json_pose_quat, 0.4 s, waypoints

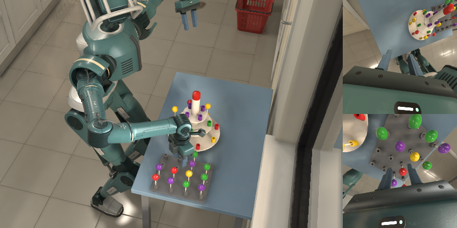R 462 -298 124, 0 0 -100, 80 -60 0, 41. L 294 259 353, 31 -29 -91, -42 -90 15, 44. Base. Camera 821 -1385 1577, -24 65 -72, 93 36 2
{"right": {"position": [0.462, -0.298, 0.124], "rotation": [0.002, 0.894, 0.449, 0.002], "gripper": 0.041}, "left": {"position": [0.294, 0.259, 0.353], "rotation": [0.115, 0.956, -0.196, 0.185], "gripper": 0.044}, "base": [0.000, 0.000, 0.000]}

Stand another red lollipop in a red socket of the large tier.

{"right": {"position": [0.446, -0.326, 0.099], "rotation": [0.003, 0.899, 0.437, 0.000]}, "left": {"position": [0.294, 0.258, 0.354]}, "base": [0.000, 0.000, 0.001]}
